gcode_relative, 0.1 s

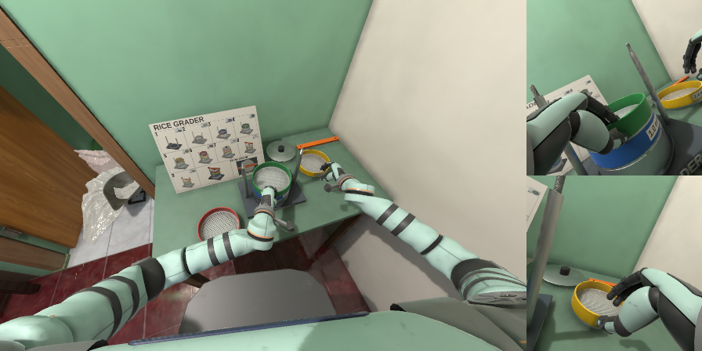R 517 -296 107, 47 31 -83, 87 -33 36, 26, tips 12 20 104, 18 59 106, 3 58 105. L 432 -86 109, 51 -35 -79, -85 -7 -52, 0, tips 13 -31 104, 18 -45 105, 3 -43 104. Base. Head -5 49. Camera 93 -9 671, 61 -6 -79, -9 -100 0

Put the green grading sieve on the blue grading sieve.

T1 G91 G1 X0.0 Y0.0 Z0.0 A0.0 B0.0 C0.0 S25.9
T2 G91 G1 X0.0 Y0.0 Z0.0 A0.0 B0.0 C0.0 S5.7
T2 M100 (thumb) 0.0 1.3 0.1
T2 M100 (index) 0.2 -2.1 0.2
T2 M100 (middle) -0.1 -2.4 0.2
